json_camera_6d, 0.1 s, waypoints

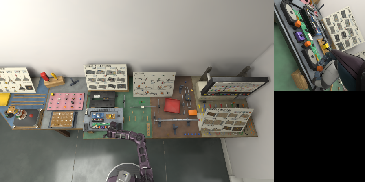R -212 343 1639, 25 39 89, -28 -85 45, 13, tips 14 22 91, 14 58 91, 6 36 59, -8 34 52, -18 33 47. Base. Camera 2472, 1 -43 -90
{"arm": {"position": [-0.212, 0.343, 1.639], "rotation": [-0.926, 0.362, 0.108, -0.278, -0.847, 0.452], "gripper": 0.013, "thumb": [0.014, 0.022, 0.091], "index": [0.014, 0.058, 0.091], "middle": [0.006, 0.036, 0.059], "ring": [-0.008, 0.034, 0.052], "little": [-0.018, 0.033, 0.047]}, "base": [0.000, 0.000, 0.000]}

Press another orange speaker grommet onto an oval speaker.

{"arm": {"position": [-0.212, 0.336, 1.622], "rotation": [-0.915, 0.367, 0.169, -0.269, -0.864, 0.425], "gripper": 0.012, "thumb": [0.014, 0.021, 0.091], "index": [0.014, 0.057, 0.091], "middle": [0.006, 0.036, 0.062], "ring": [-0.008, 0.034, 0.055], "little": [-0.018, 0.033, 0.048]}, "base": [0.000, 0.000, 0.000]}
